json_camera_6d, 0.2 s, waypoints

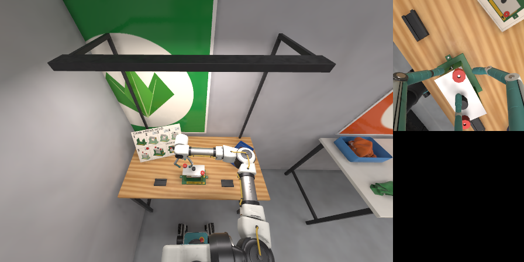R -91 256 1012, 0 66 76, 86 -38 33, 69, tips 0 -41 199, 35 20 199, -35 20 200. Base. Camera 1118, 0 -66 -76
{"arm": {"position": [-0.091, 0.256, 1.012], "rotation": [-0.508, -0.650, 0.565, 0.862, -0.384, 0.333], "gripper": 0.069, "thumb": [0.000, -0.041, 0.199], "index": [0.035, 0.020, 0.199], "middle": [-0.035, 0.020, 0.200]}, "base": [0.000, 0.000, 0.000]}

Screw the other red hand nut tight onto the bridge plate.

{"arm": {"position": [-0.081, 0.233, 0.958], "rotation": [-0.507, -0.650, 0.566, 0.862, -0.384, 0.332], "gripper": 0.097, "thumb": [0.000, -0.056, 0.199], "index": [0.048, 0.028, 0.199], "middle": [-0.048, 0.028, 0.200]}, "base": [0.000, 0.000, 0.000]}
